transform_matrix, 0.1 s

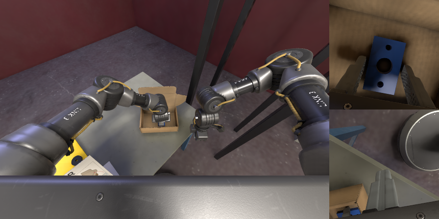R 371 -167 141, 1 -1 -100, -100 -1 -1, 0. L 529 23 21, 35 2 -94, 5 -100 0, 55. Base. Head 0 56. Camera 121 0 765, 56 0 -83, 0 -100 0
right matrix: 0.007 -1.000 0.010 0.371 -1.000 -0.007 -0.008 -0.167 0.008 -0.010 -1.000 0.141; gripper: 0.000
left matrix: 0.936 0.050 0.347 0.529 0.047 -0.999 0.017 0.023 0.348 0.001 -0.938 0.021; gripper: 0.055
base: 0.000 0.000 0.000
head: 0.000 0.977

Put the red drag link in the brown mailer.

left matrix: 0.936 0.050 0.347 0.529 0.047 -0.999 0.018 0.023 0.348 0.000 -0.938 0.037
head: -0.001 0.977
